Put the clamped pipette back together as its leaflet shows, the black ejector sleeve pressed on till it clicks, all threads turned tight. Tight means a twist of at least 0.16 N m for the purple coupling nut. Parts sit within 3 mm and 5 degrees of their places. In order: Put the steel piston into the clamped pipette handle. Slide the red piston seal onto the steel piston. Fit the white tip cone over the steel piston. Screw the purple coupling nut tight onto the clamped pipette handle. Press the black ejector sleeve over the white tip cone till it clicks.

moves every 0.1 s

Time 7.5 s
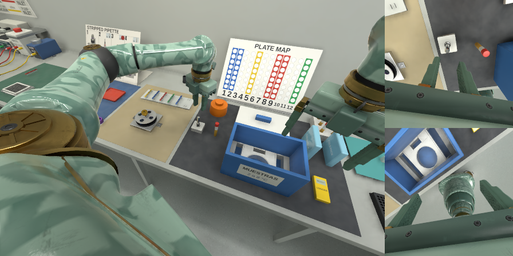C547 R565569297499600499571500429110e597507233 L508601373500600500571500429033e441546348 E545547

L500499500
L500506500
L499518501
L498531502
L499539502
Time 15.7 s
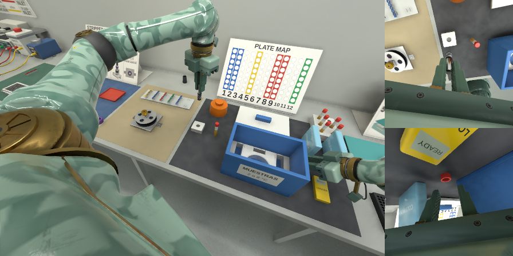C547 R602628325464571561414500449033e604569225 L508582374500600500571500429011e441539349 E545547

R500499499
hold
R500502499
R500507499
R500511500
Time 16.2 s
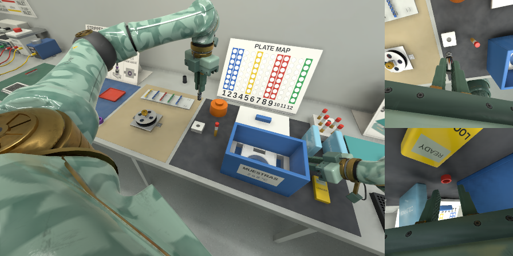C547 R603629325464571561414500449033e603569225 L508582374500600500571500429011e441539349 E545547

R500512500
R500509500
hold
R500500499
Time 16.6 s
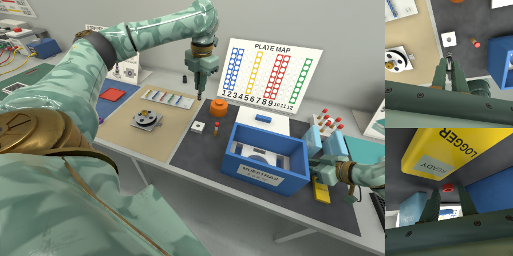C547 R603633325464571561414500449033e601571226 L508582374500600500571500429011e441539349 E545547

R499499499500500500482
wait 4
R500500499500500500495
hold
hold
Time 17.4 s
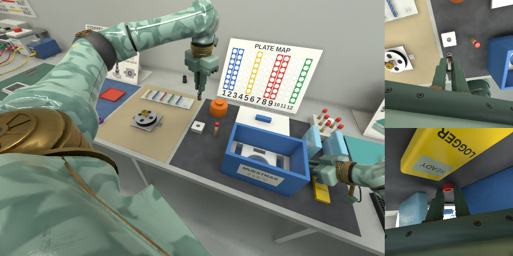C547 R603633325464570561414500449018e601571226 L508582374500600500571500429011e441539349 E545547

R500500500
R500498500
R500487500
R500474500
R500459500
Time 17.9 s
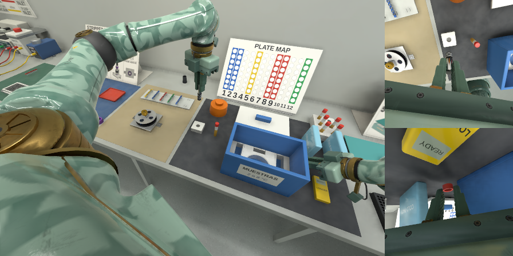C547 R603626325464571561414500449018e604568225 L508582374500600500571500429011e441539349 E545547

R499450500
R499446499
R498445496
R493450486
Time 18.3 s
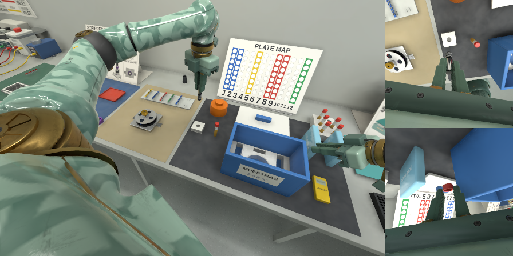C547 R602603324464571561414500449018e610557220 L508582374500600500571500429011e441539348 E545547

R487456474
R483470463
R481482458500499501500
R483491465e509492467
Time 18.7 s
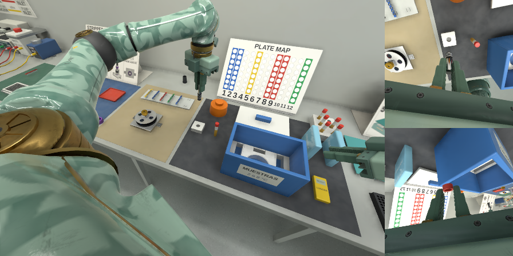C547 R595592309465571561414501449018e618549205 L508582374500600500571500429011e441539349 E545547

R487495474e505493477
R492498486
hold
hold
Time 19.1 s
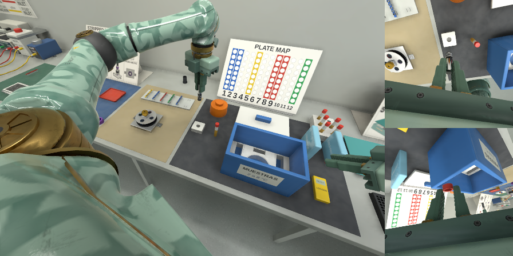C547 R593592304464571561414500449018e619548199 L508582375500600500571500429011e441539349 E545547

hold
B500501501
B501505507
B504513519
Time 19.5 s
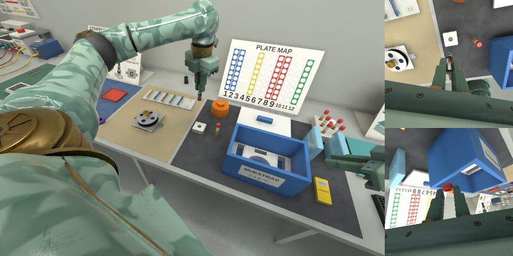C547 R593592304464571561414500449018e619548198 L508582375500600500571500429011e442539349 E545547

B506523533
B508533546
B509540557
B510546566
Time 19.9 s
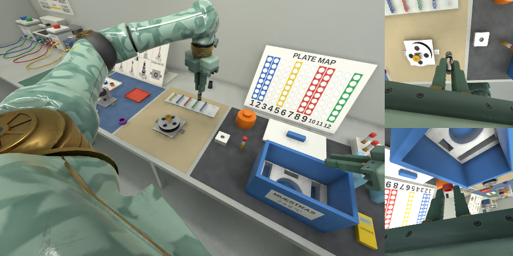C547 R593592304464571561414500449018e620548193 L508582375500600500571500429011e446539348 E545547

B510551571
B511554575
B511554577
B511553575
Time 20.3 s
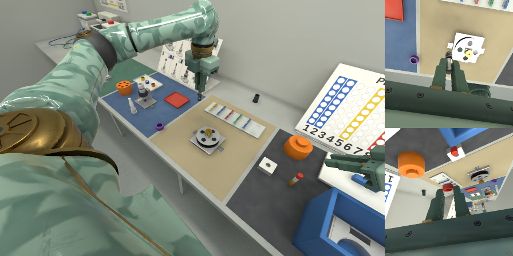C547 R593592304464571560414500449018e620548192 L508582374500600500571500429011e447539347 E545547

B511550570
B510544562
B508537553
B507530542
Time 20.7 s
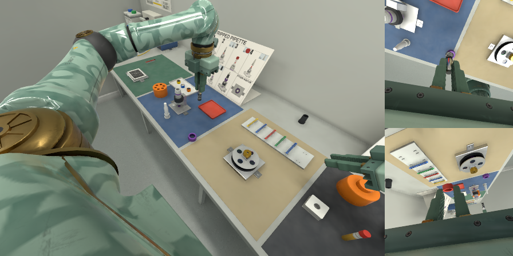C547 R593592304464571560414500449018e620548195 L508582374500600500571500429011e444539347 E545547

B505520529
B503510515
B502504506
B503503505
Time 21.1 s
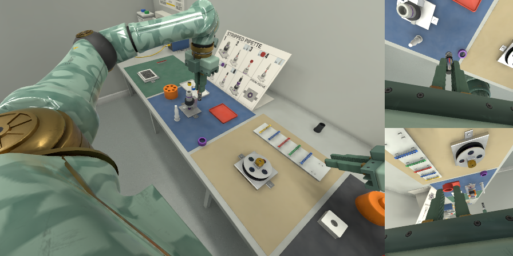C547 R593592304464571561414500449018e619548199 L508582375500600500571500429011e441539349 E545547

B506505510
B509507517
B512510522
B514513527
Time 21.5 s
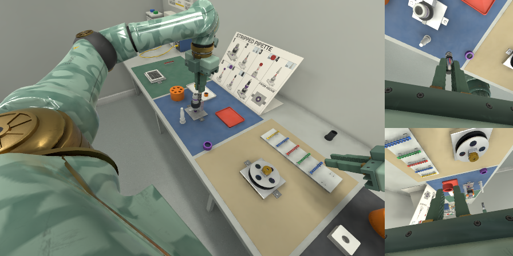C547 R593592304464571561414500449018e619548197 L508582375500600500571500429011e443539348 E545547

B517516531
L499500500 B519517536
B521519539
B523521543
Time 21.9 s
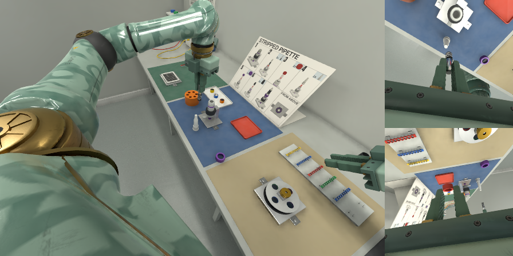C547 R593592304464571561414500449018e619548195 L508582374500600500571500429011e443539348 E545547

B524522544
B525523547
B525523547
B525523548
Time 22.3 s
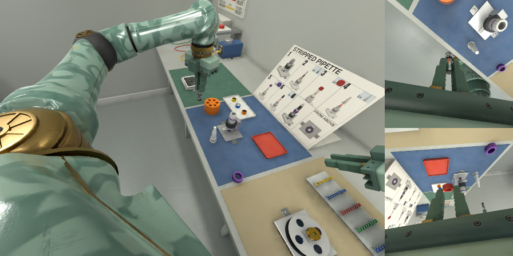C547 R593592304464571561414500449018e619548195 L508582374500600500571500429011e443539347 E545547

B524523547
B525523547
B524522545
B522520542
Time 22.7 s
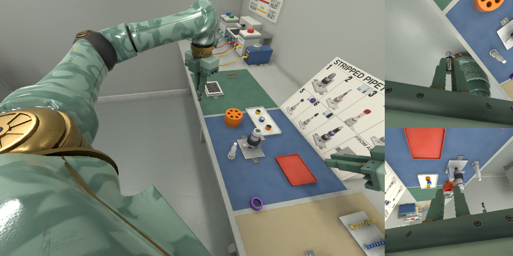C547 R593592304464571560414500449018e619548195 L508582374500600500571500429011e443539347 E545547

B520519538
B519517535
B517515532
B515513527
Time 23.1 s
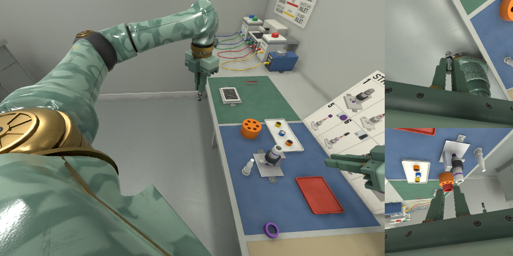C547 R593592304464571560414500449018e619548196 L508582374500600500571500429011e443539348 E545547

B512511521
B509508516
B506505511
B503502506
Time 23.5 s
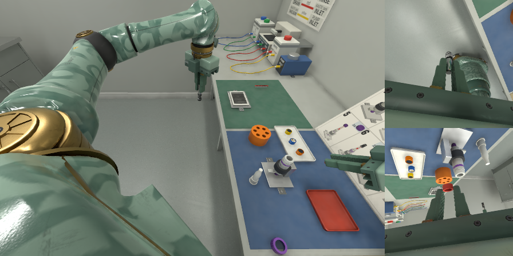C547 R593592304464571561414500449018e619548198 L508582374500600500571500429011e442539348 E545547

hold
hold
hold
hold
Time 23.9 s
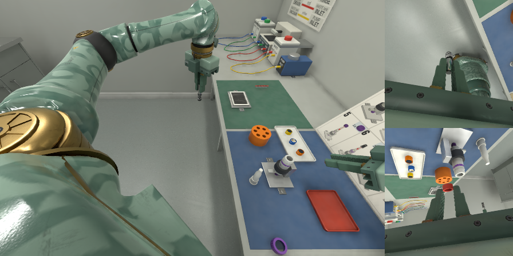C547 R593592304464571561414500449018e619548199 L508582374500600500571500429011e441539349 E545547

hold
E490500
E468500
E436500
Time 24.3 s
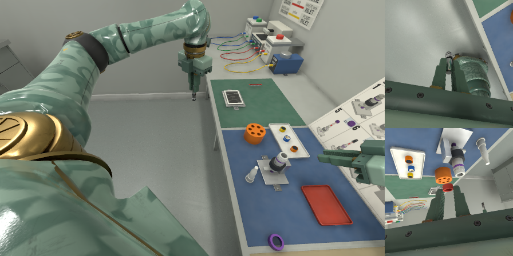C547 R588592310460571558418500443018e621548207 L498582375500600500575500434011e434539344 E541547

E404501
E375501
E356501
E347501
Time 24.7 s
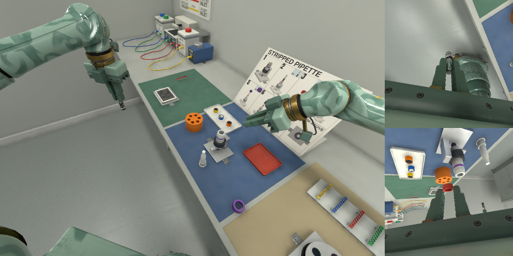C548 R536592343436571530457500410018e616548270 L426582354500600500598500480011e385539296 E511548

E350501
E363501
E386501
E418501
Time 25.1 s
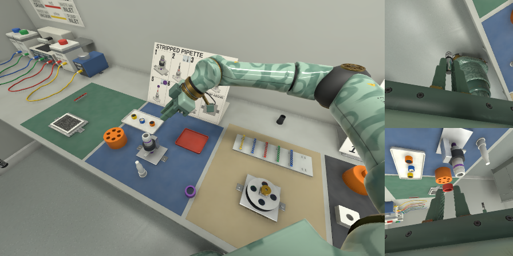C548 R470591344430571491513500401018e577548326 L371582295500600500593500536011e368539224 E479548

hold
hold
hold
hold
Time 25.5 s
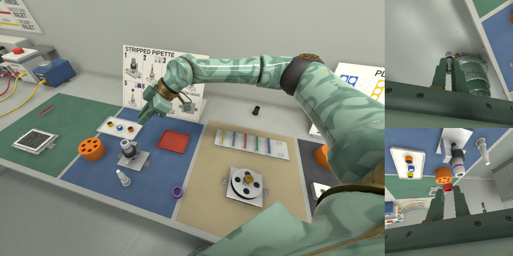C548 R457591340431571483524500403018e565548334 L365582279500600500588500547011e370539208 E472548

hold
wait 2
R511496503500503500500 L511500506
R523491507500506500500 L523500514
R536487512500508500500 L536500522
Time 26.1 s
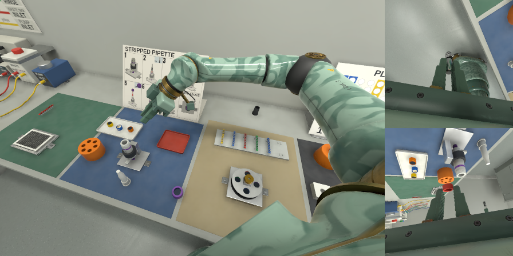C548 R462590342431571486520500402018e570546334 L369582282500600500588500547011e370539211 E472548

R544484515500510500500 L543501527
R548483516500511500500 L546502529
R549482516499512500500 L548502530
R549482516499512500500 L548502530
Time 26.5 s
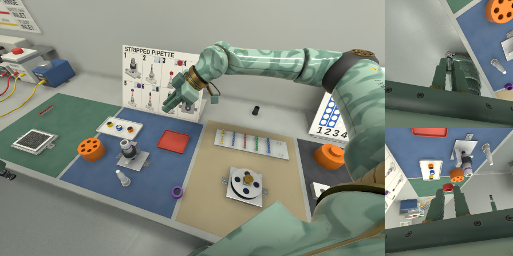C548 R481583348429571498503500400018e589543328 L388583294500600500588500547011e373538225 E472548

R549483516500512500500 L548502530
R548483516500511500500 L548502530
R545484515500510500500 L548502530
R536487512500509500500 L547502530
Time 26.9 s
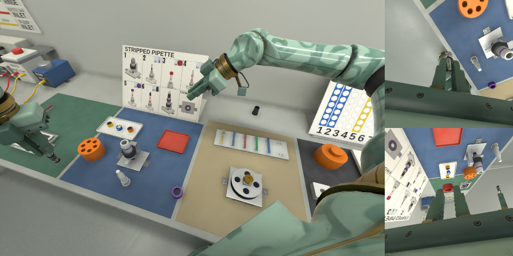C548 R501576355430571509487500401018e604540318 L408584307500600500588500547011e381536241 E472548

R525491508500506500500 L547502530e527502538
R512495504500503500500 L546502530
R504498501 L547503530
L546502529
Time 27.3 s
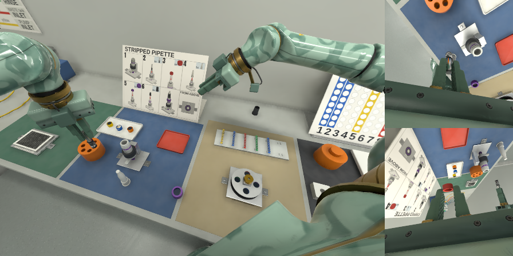C548 R508574357430571514481500402018e608539314 L428586320500600499588500547011e394536258 E472548

L543503527
L529508519
L515513510
L504510503
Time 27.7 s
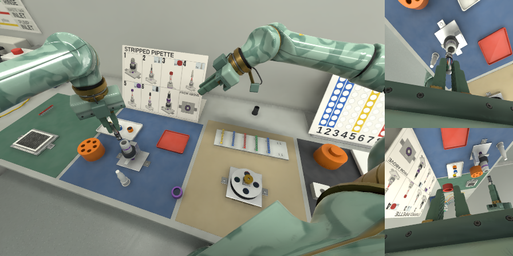C548 R507574357430570514481500402018e608539314 L441589329500600500588500547011e405538266 E472548

L501503500
hold
hold
hold
